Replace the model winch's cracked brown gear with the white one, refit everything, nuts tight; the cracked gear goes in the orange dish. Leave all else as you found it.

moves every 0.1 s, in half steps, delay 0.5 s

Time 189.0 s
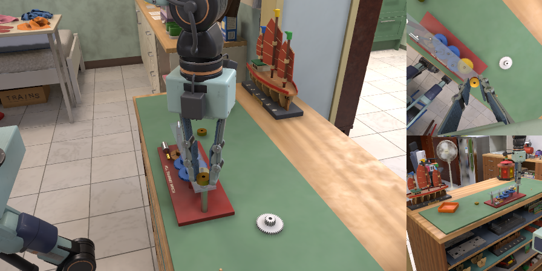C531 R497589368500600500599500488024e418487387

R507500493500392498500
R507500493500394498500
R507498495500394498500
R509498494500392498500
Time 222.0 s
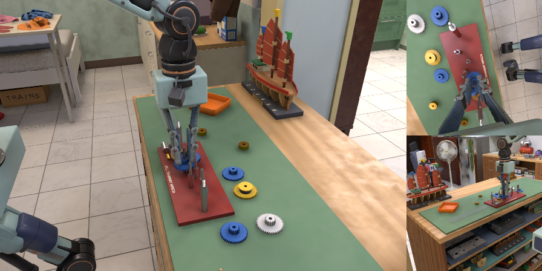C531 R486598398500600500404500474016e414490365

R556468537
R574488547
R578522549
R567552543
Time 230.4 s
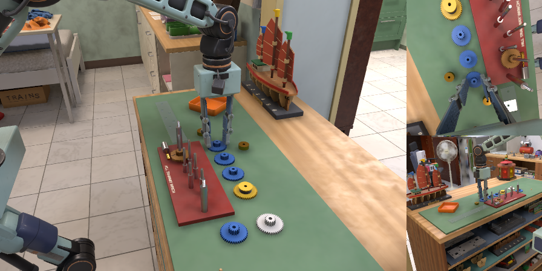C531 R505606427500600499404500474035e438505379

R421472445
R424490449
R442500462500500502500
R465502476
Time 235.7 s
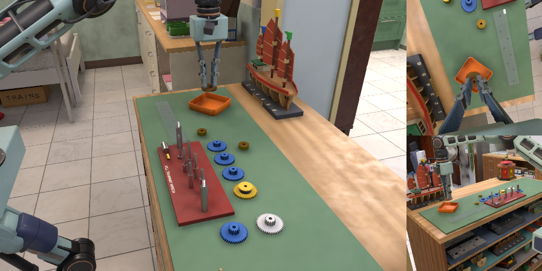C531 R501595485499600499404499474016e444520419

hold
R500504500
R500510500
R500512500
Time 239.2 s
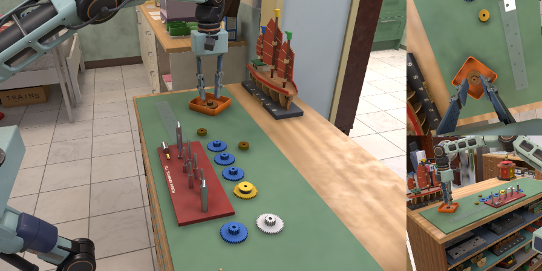C531 R502598482500600500404500474035e445519416

R523500390e493486428
R523500390e490488433
R521500392e489490439
R521500392
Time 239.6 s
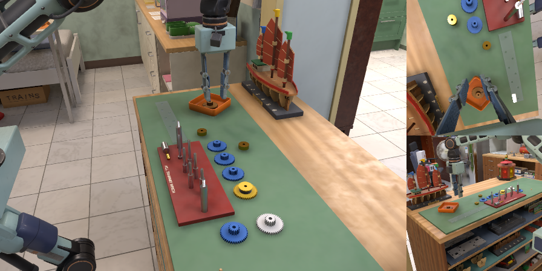C531 R506593461500600500404500474035e443511401

R523500390
R523500390
R521500390
R523500390
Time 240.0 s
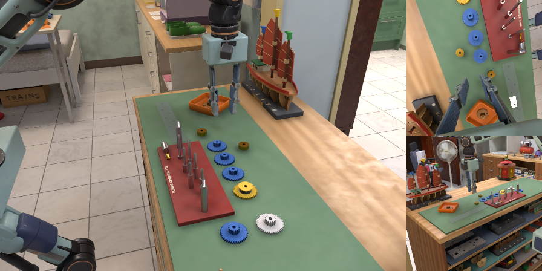C531 R511593437500600500404500474035e441508386

R523500390e495510450
R521500392e497514452
R521500390
R523500392
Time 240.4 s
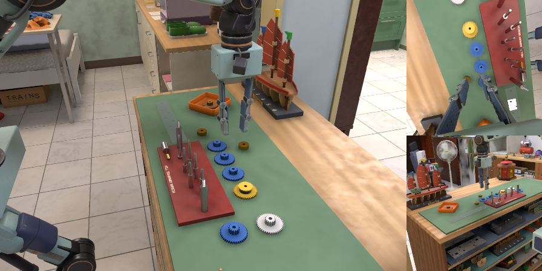C531 R516593413500600500404500474035e439507374

R523502390
R521504394
R521510403
R517518418
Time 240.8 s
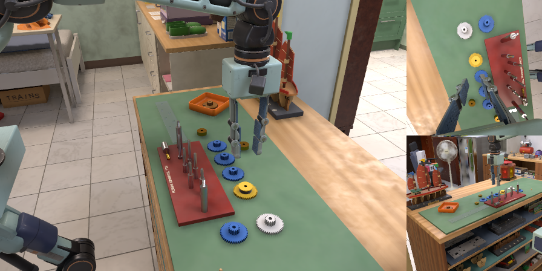C531 R521593390500600500404500474035e438510364

R511524449
R504522479
R501512496
hold
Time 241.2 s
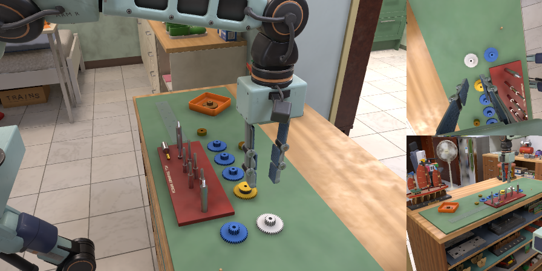C531 R525594367500600500404500474035e439515357

hold
R500510500500490500500
R500520500500482500500
R500532500500484500500
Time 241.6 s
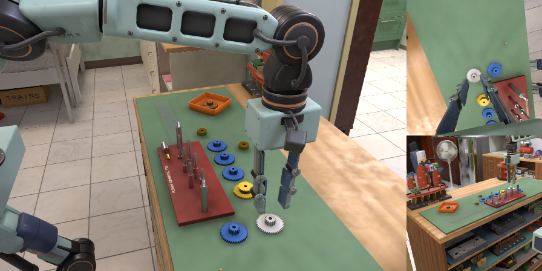C531 R527598360500600500404500474035e440519355

R502536500500492500500e504518489
R502530500
R500518500
R498508500
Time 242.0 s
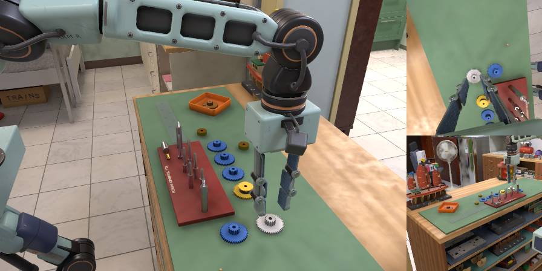C531 R527600360500600500406500467035e440519355

hold
hold
R502498500500500500474
hold
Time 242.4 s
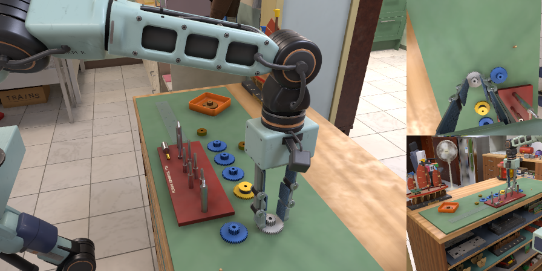C531 R527606360500600500407500464035e441522353

hold
hold
hold
hold
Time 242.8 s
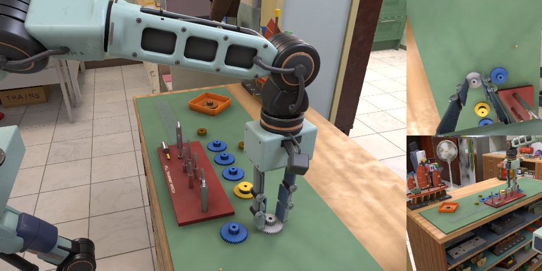C531 R527607360500600500407500464034e441522353

hold
hold
R500480500
R498456502
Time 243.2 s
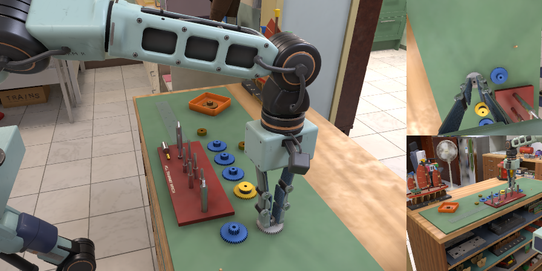C531 R527607360500600500407500464016e441522353

R495424505
R490406512
R473408531500502500500
R456424551
R441454568500504502500
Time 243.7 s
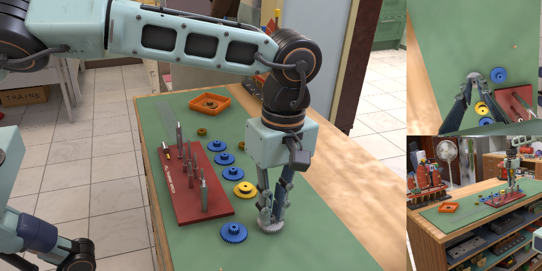C531 R527602360500600500407500464016e440521354

R433482577500504502500e451444509
R430498582500504502500e451450509
R428498584502506502500
R430498584502506502500
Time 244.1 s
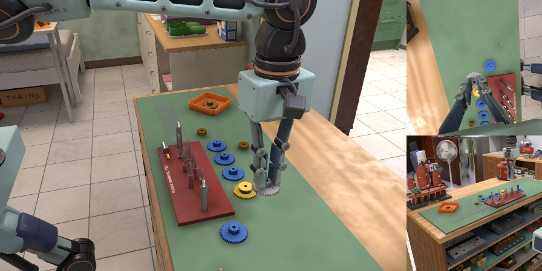C531 R522584366501600499406501465016e434509357

R428500584
R428502584500504500500
R430502582500506500500
R435508577502504502500
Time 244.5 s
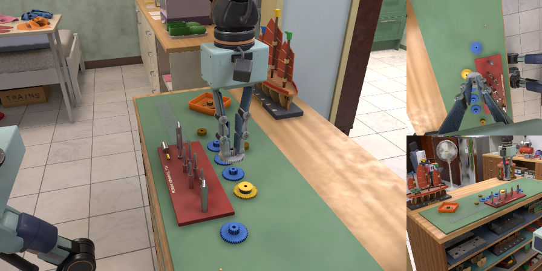C531 R507581383501600499405500468016e423497360

R443516567502504502500
R463522543
R484522521
R497514505e509506492
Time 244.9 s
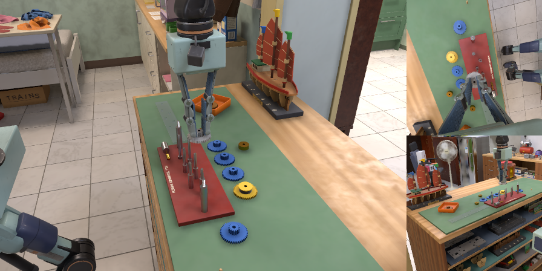C531 R491582402501600499404501472016e413488368

hold
hold
hold
hold
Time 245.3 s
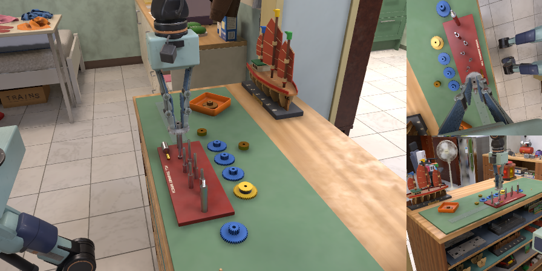C531 R482586412501600499404500473016e410485372

hold
R500502498
R502508498
R504510497
R502512500
R500510500
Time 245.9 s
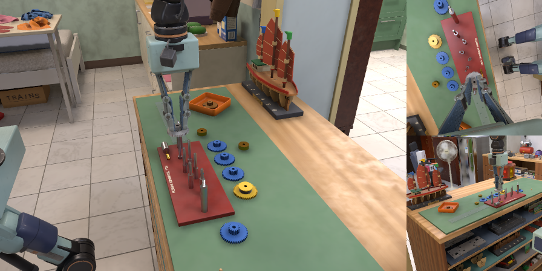C531 R482586412500600500404500473016e411486371

R500510500
R500512500
R500512500
R500512500
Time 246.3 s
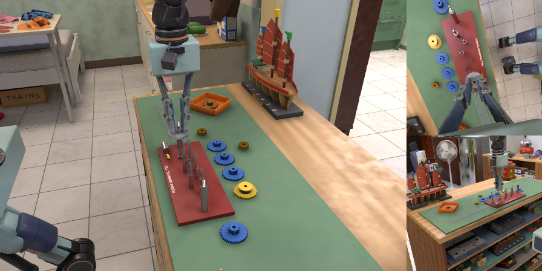C531 R483588411500600500404500473016e412486370

R500510500
R500510500
R500510500
R500512500
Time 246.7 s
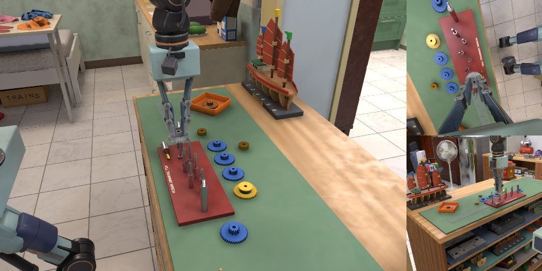C531 R483591411500600500404500473016e413487370

R500510500
R500510500
R500510500
R500512500
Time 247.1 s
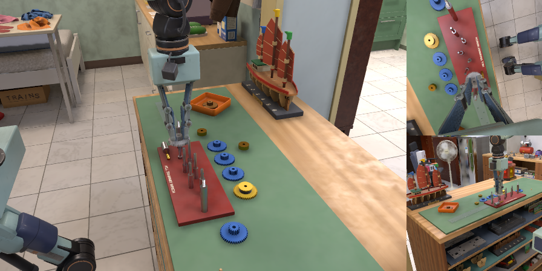C531 R483593411500600500404500473016e414487370

R500512500
R500510500
R500510500
R500510500
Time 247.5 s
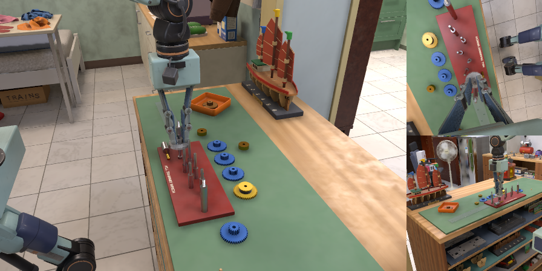C531 R483595411500600500404500473016e415488370

R500512500
R500510500
R500510500
R500510500
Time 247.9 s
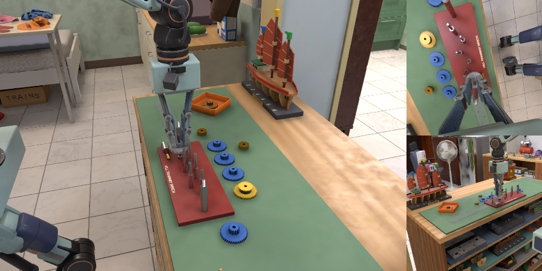C531 R483598411500600500404500473016e416489370

R500512500
R500512500
R500510500
R500508500
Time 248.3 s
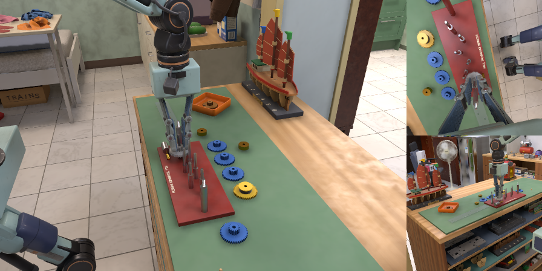C531 R483600411500600500404500473016e417489370

hold
hold
R500500500500500500518
hold
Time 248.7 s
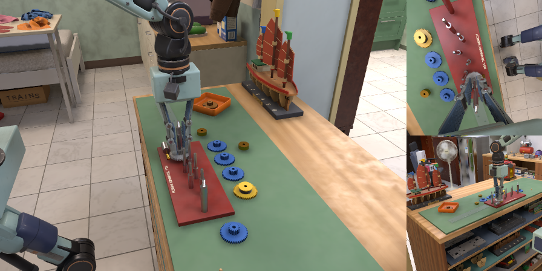C531 R483602411500600500404500473016e418490370

hold
hold
R500496500
R500480500
